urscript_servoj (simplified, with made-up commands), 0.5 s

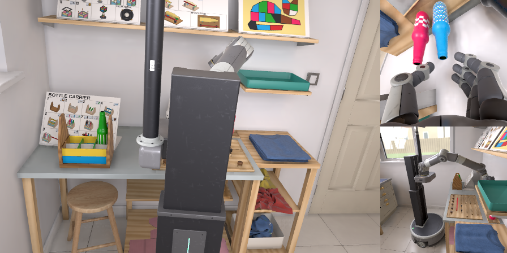R joints 31 63 43 66 -88 44 -38, 910 -169 276, 58 -22 -79, 46 88 9, 44, tips 0 -34 176, 30 33 178, 0 32 178, -30 33 178. Torso joints 845. Base. Camera -971 51 814, 92 -2 -38, 1 -100 9
servoj([0.5400, 1.1066, 0.7564, 1.1485, -1.5279, 0.7596, -0.6578])
rq_move(182)
set_thumb([0.000, -0.034, 0.176])
set_index([0.030, 0.033, 0.178])
set_middle([0.000, 0.032, 0.178])
set_ring([-0.030, 0.033, 0.178])
set_torso([0.845])
set_base([0.000, 0.000, 0.0000])

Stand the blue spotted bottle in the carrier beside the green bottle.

servoj([0.5415, 1.1296, 0.7630, 1.1500, -1.5653, 0.7537, -0.6293])
set_index([0.030, 0.033, 0.179])
set_middle([0.000, 0.033, 0.178])
set_ring([-0.030, 0.033, 0.179])
set_base([0.000, 0.000, 0.0001])
